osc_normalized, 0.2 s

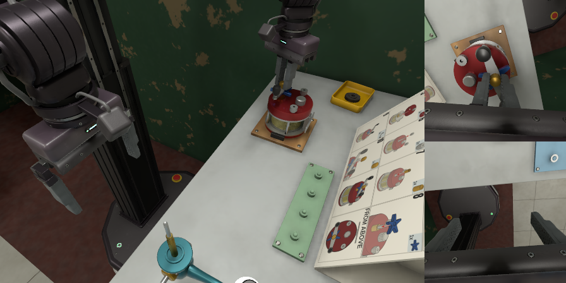R 209 -243 177, 0 0 -100, 0 -100 0, 110. L 337 195 139, 0 0 -100, -92 40 0, 16. Base. Camera 485 -369 489, -39 60 -70, 86 51 -3

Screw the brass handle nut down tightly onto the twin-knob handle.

[0.000, 0.000, 0.000, 0.000, 0.000, 0.000, -1.00, 0.000, 0.000, 0.000, 0.008, -0.007, -0.625, 0.49, 0.000, 0.000, 0.000]
